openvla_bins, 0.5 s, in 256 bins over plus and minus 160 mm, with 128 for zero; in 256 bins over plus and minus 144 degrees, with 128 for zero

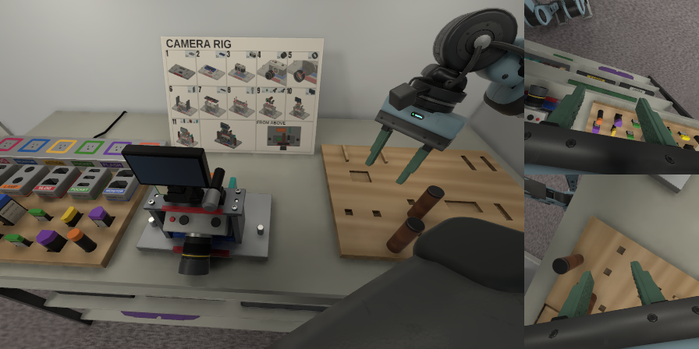R 234 -13 416, -20 79 58, -65 -55 53, 52. L -349 125 147, 0 69 72, -100 2 -2, 70. Base. Head -27 47. Camera 463, 0 -69 -73

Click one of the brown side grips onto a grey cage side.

211 144 131 128 135 136 120 128 128 128 128 128 128 162 128 128 128 128 128
